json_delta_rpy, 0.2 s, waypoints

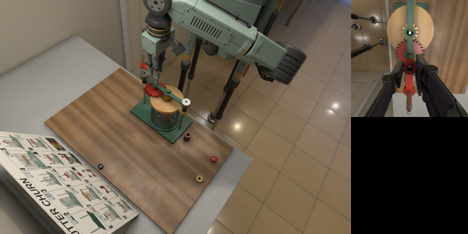R 530 -142 262, 0 0 -100, 96 -28 -1, 21. Base. Camera 1025 50 807, -54 -11 -84, -36 93 11

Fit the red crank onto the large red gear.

{"arm": {"position": {"x": 0.2, "y": 0.0, "z": -9.9}, "grip": 0.09}, "base": {"forward": 0.1, "left": -0.1, "turn_left": 0.0}}
